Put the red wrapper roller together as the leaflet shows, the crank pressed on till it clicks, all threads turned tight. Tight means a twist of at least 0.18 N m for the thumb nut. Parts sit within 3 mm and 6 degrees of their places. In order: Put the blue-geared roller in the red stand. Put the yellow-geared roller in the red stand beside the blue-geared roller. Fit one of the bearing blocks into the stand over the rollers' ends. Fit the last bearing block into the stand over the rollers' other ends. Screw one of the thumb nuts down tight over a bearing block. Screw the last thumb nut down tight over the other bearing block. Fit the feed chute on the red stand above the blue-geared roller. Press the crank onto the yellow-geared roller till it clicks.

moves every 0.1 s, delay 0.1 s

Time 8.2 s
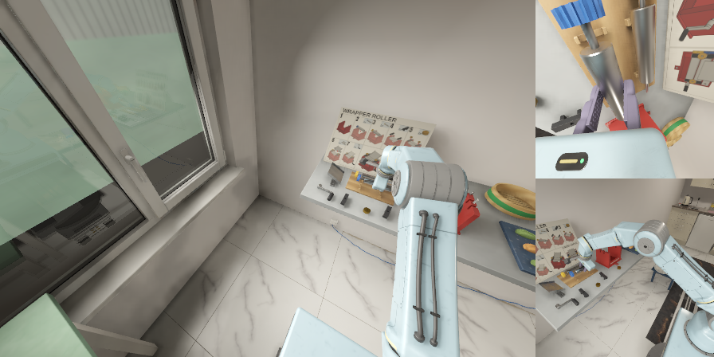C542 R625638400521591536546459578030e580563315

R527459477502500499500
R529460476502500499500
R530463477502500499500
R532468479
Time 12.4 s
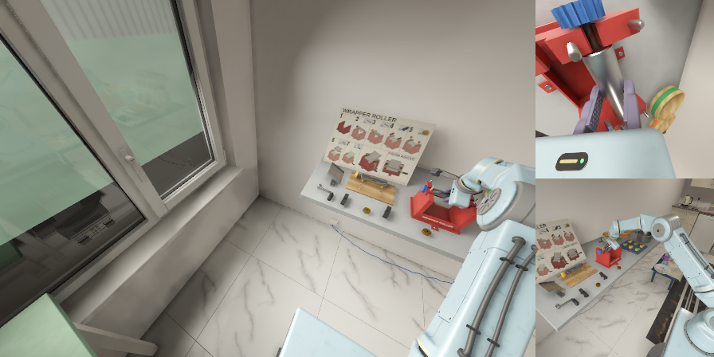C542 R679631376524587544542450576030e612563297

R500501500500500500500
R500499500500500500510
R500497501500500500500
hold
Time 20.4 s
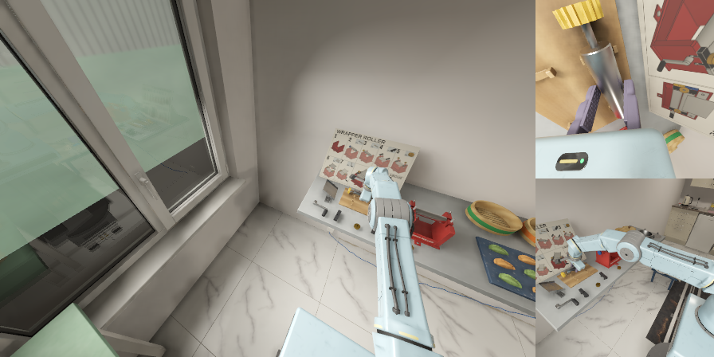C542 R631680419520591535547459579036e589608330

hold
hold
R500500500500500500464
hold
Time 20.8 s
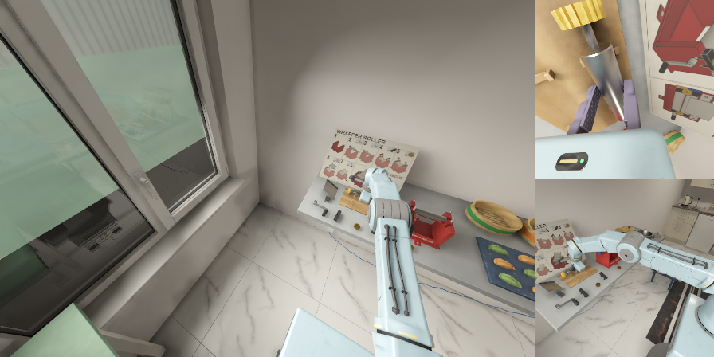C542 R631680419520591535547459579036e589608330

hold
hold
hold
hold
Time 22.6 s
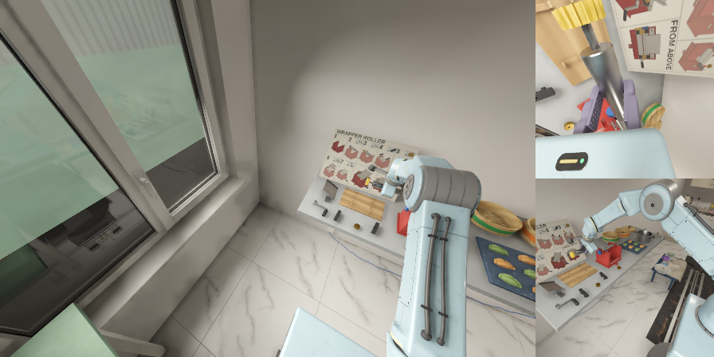C542 R639645400528582549541443571030e589564313

R533491457507500496500
R537496456507499496500
R538500458507499496500
R540504463507499496500
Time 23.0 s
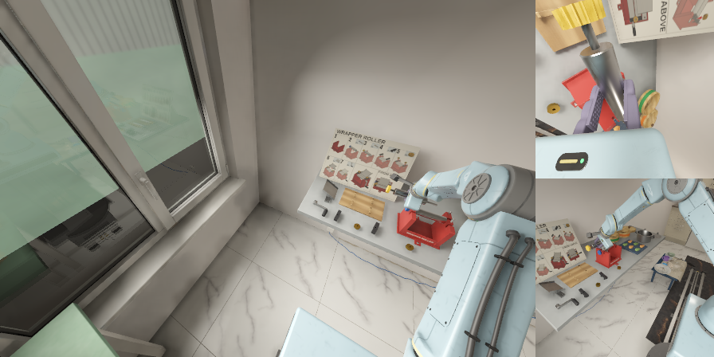C542 R654640382533574558536433565030e603554296

R543509468508499496500
R537514478506500497500
R526516488504500498500
R512514496
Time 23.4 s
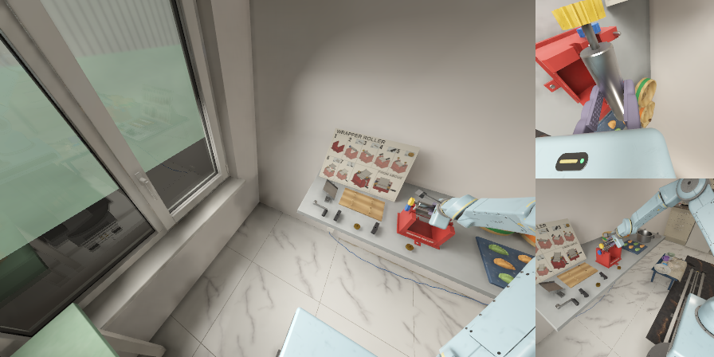C542 R671644369536566566532425558030e622558280

R505512498
R500508500
R499505500500500499500e499501504
Re498500503
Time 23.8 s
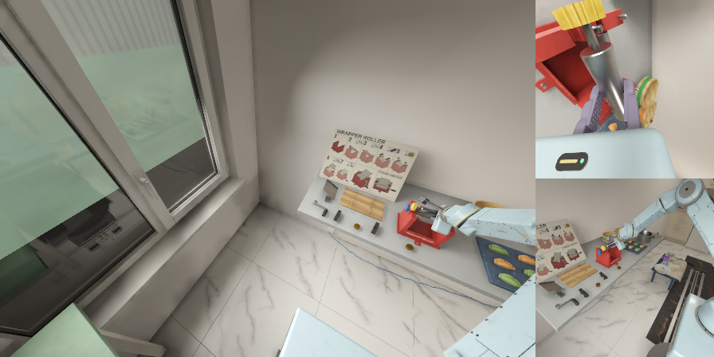C542 R674649368536565567531424557030e628563279

hold
R500500500
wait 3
R500500500
R499502501
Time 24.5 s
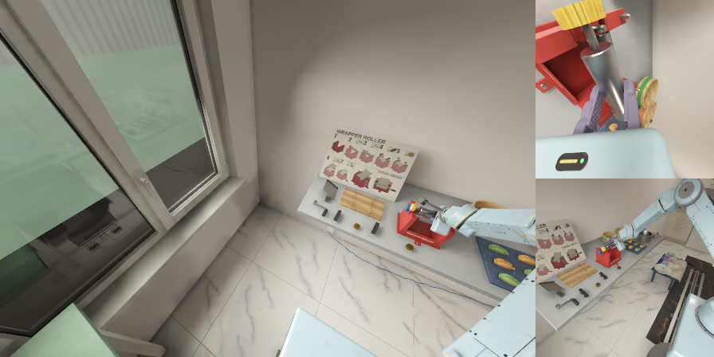C542 R674650368537564567531424557030e628563279

R499504501499500499500
R499505501
R500505500
R501505499
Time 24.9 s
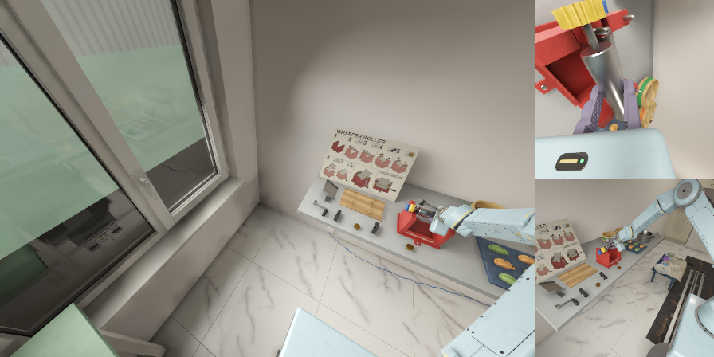C542 R674652368537565567530424557030e627563281

R500505500
R499505500
R500505500
R500504499
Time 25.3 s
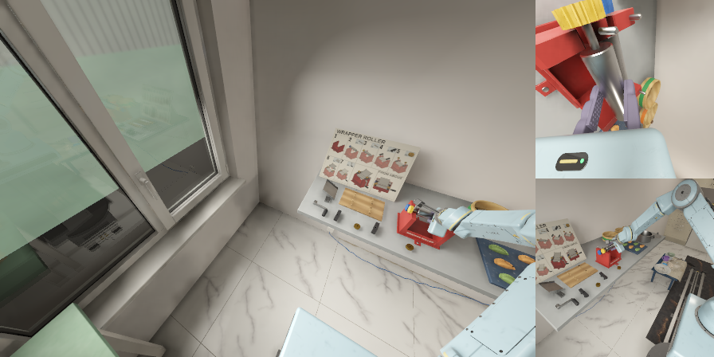C542 R674654368537565566530424557030e628565281

R500504500
R500505500
R500506500
R500505499
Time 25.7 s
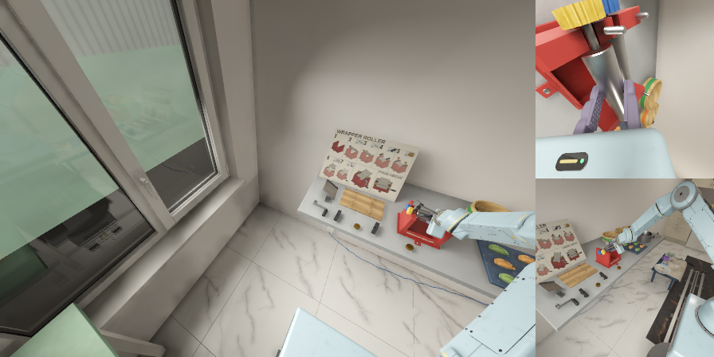C542 R674657368537565567530424557030e629566282

R500505499
R500505500
R500505500
R500504500
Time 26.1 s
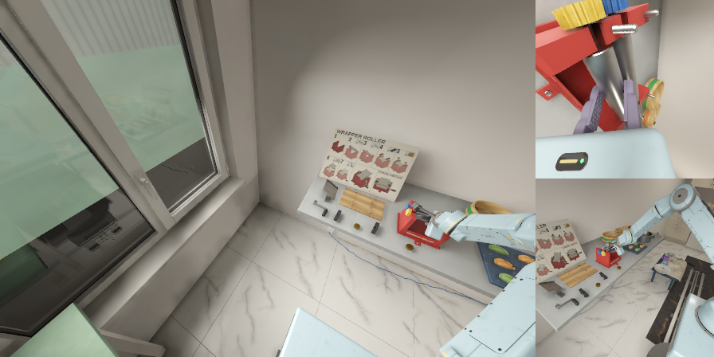C542 R674659368537565567530424557030e630568282

R500504499
hold
R500502499499500500510
R500500500
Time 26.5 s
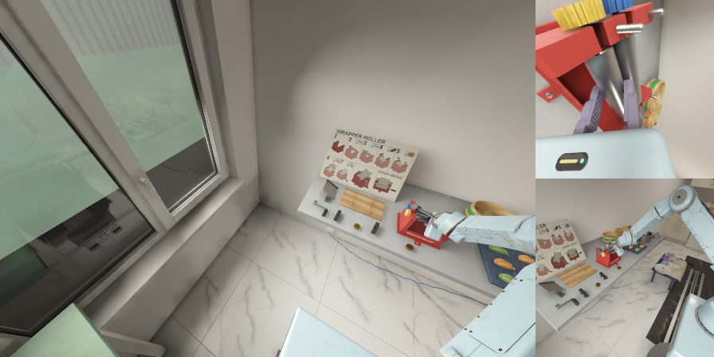C542 R674660368537564567530424557030e631569282

R500498500
hold
hold
hold
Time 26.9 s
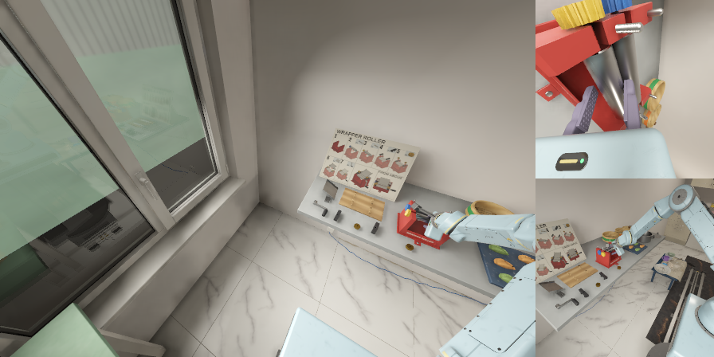C542 R674660368537565566530424558040e630569282

hold
hold
hold
R498496497
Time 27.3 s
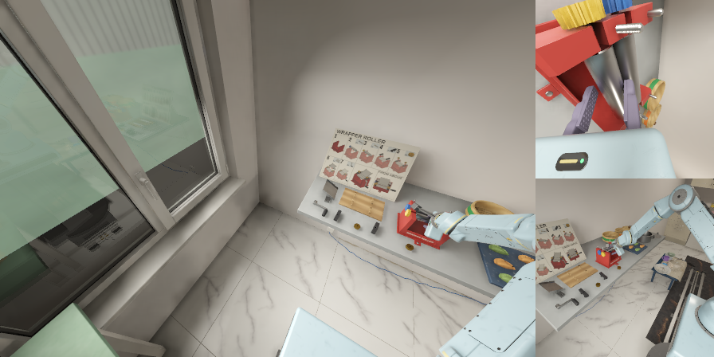C542 R674660368537565566530424558040e630569283

R495492492
R489488486501503503500
R482487483502506507500
R473490484504513514500
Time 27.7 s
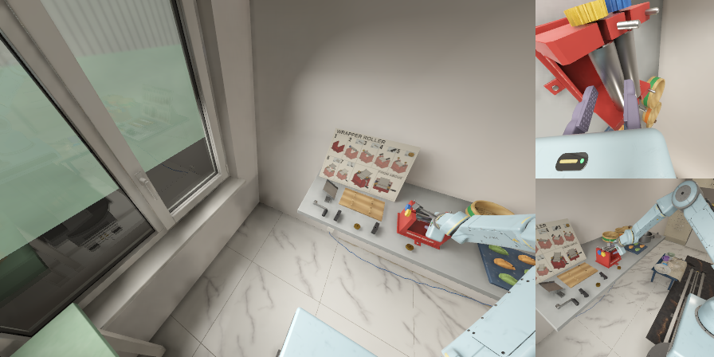C542 R673658366537565566531424557040e629564280

R467496486505521521500
R461502489506528526500
R458505491507532529497
R458508494507535529500
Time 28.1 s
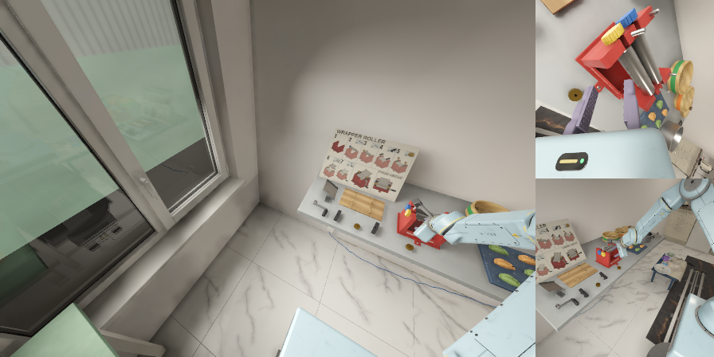C542 R658655358536572560567436537040e621555279

R460512498506535527500e473491522
R461516503506536525500
R463519506506537524500
R467522509505536522500
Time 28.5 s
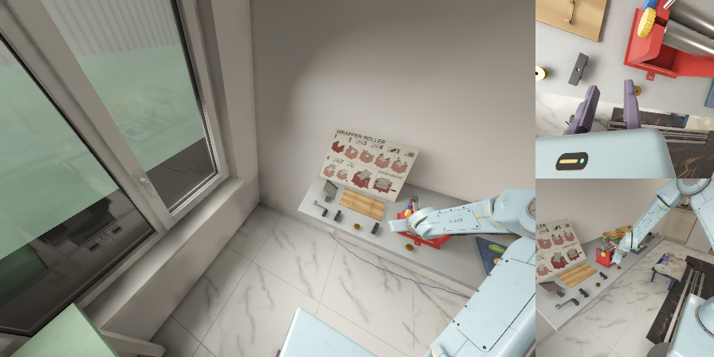C542 R640660357533581548594470485037e610551287

R472522511504532518500
R481520511503523512500
R491518508501514507500
R499513505500506503500
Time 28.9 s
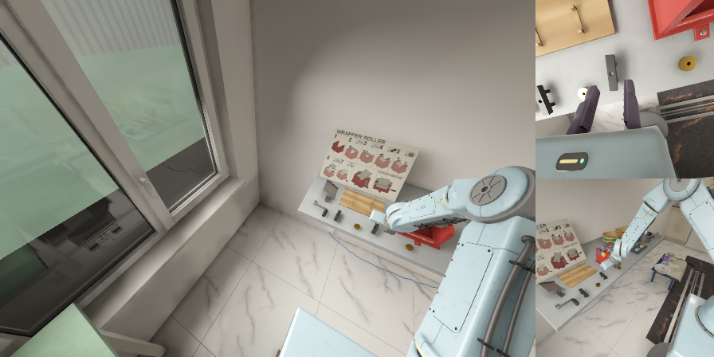C542 R628668360530587539583496445037e602556299

R500508503500501501500
R502503501
R501502501
hold
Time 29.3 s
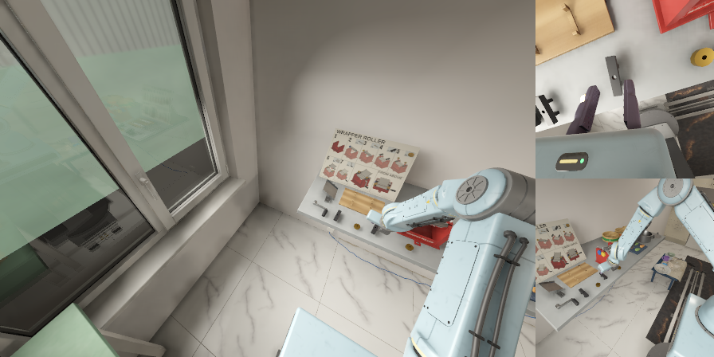C542 R627673363530588537578500437037e602559302

hold
hold
R499504502500500500496
R498510504500501500491
R499516506
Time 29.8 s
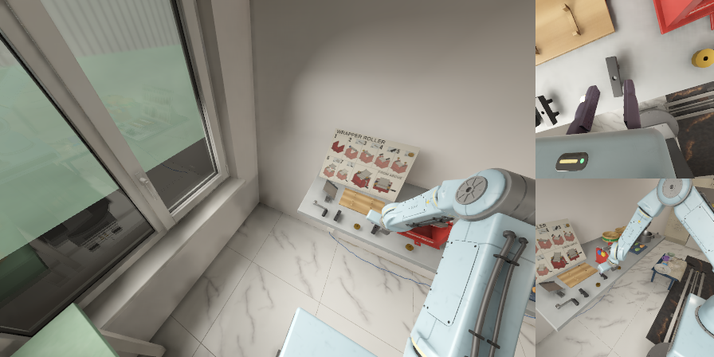C542 R627674363530588537578500438035e602560302

R499518507500501500497
R500516507
R499511506
R500505504
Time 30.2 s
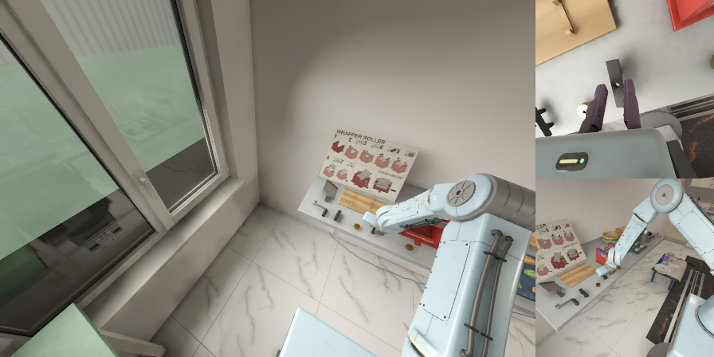C542 R627681366530588536577500436025e605566306

R499502502
hold
R500500500500500500497
R500500500500500500475
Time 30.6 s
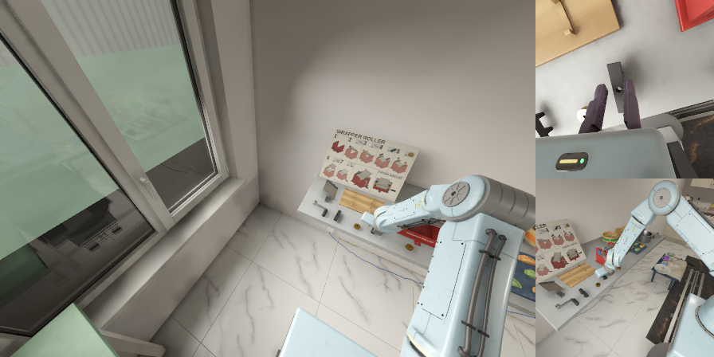C542 R626683367530588536577500436025e605568307

hold
hold
hold
hold
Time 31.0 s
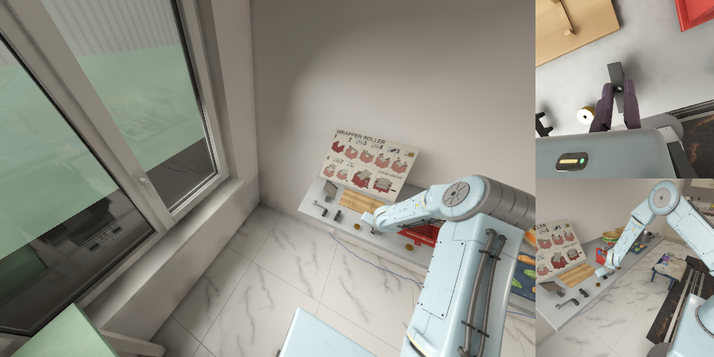C542 R626683367530588536577500436015e605568307

hold
R500494500
R501486500501500500500
R506472500503499501500
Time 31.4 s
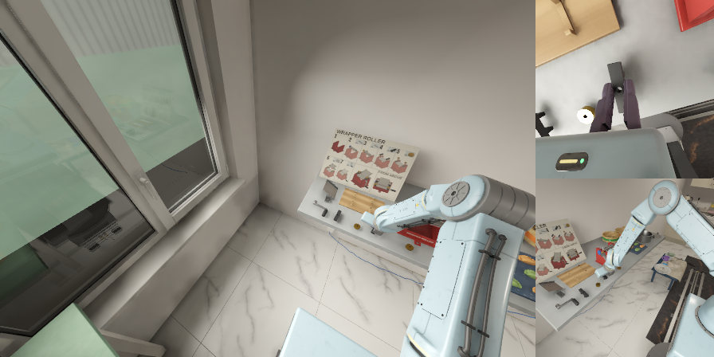C542 R626682367530588536577500436014e604567307

R512461499504498501500
R511466499504498501500
R508477500503499501500
R507483500502499501500
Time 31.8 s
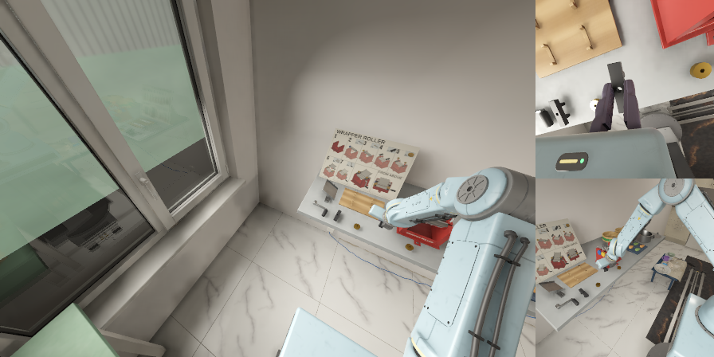C542 R630669367529587541578503438014e601557301

R507483499e478489503
R507482500501499500500e468491509
R508480501502498500500e470492508
R518471498503498500500e477490502
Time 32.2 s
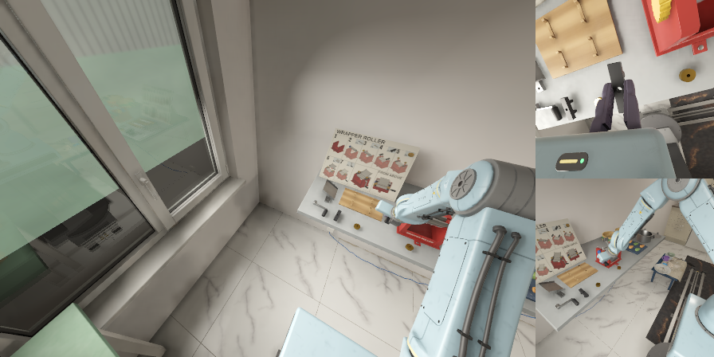C542 R633661367527586544579506440014e593553301

R528465497504497500500e491490495
R537471496503496501500e506496493
R543478495502497501500e516502494
R549487494501497500500
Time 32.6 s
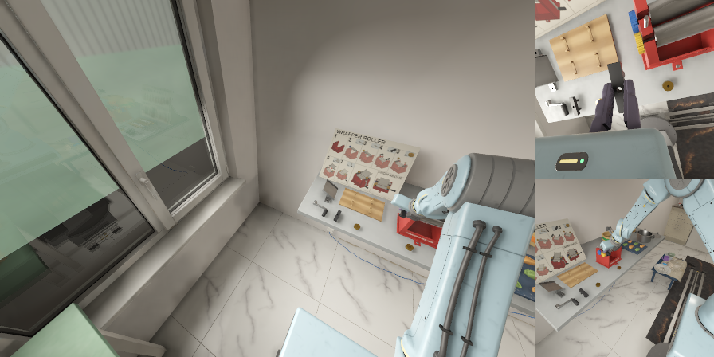C542 R644648366524583550582510444014e588549300

R553494494500496499500
R556499494499496499500
R557500494499497499500
R556500493498497498500
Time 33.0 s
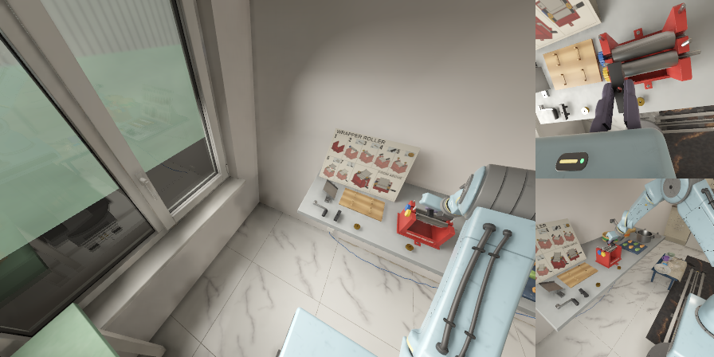C542 R668644364521583551585510448014e600556300

R554501493497497498500
R539506495496498498500
R524510497495499498500
R510510498495499498500
